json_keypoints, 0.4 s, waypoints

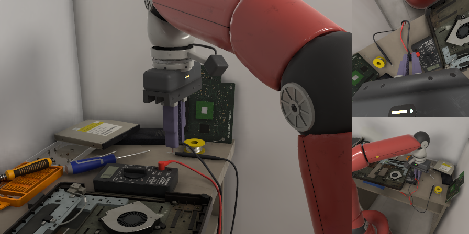R 465 42 826, 0 0 -100, -54 84 0, 9. Camera -128 364 1081, 83 -46 -31, -49 -87 -2
{"arm": {"points": [464.3, 42.3, 945.9, 472.6, 29.5, 826.0, 456.9, 54.3, 825.8]}}

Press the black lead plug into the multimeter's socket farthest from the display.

{"arm": {"points": [451.5, 56.8, 930.4, 454.9, 47.0, 810.4, 448.6, 65.9, 810.4]}}
